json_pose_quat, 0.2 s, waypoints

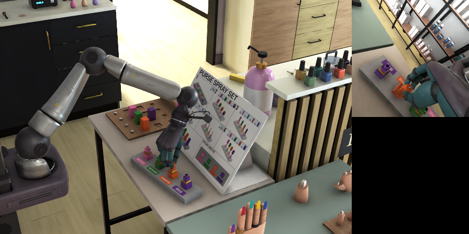R 489 -204 84, 0 0 -100, -87 -49 0, 10, tips 16 34 124, 24 61 125, 5 58 124, -10 43 56, -22 41 51. Base. Camera -84 -1344 1033, 39 76 -51, 89 -45 1
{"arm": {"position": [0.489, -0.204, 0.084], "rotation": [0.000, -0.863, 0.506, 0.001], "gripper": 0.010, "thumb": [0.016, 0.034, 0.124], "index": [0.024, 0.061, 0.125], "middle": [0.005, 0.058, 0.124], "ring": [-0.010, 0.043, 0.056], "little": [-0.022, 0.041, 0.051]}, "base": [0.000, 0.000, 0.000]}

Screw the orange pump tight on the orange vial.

{"arm": {"position": [0.488, -0.205, 0.084], "rotation": [0.001, -0.863, 0.505, 0.000], "gripper": 0.000, "thumb": [0.018, 0.050, 0.119], "index": [0.022, 0.049, 0.121], "middle": [0.005, 0.053, 0.122], "ring": [-0.011, 0.042, 0.056], "little": [-0.021, 0.041, 0.051]}}
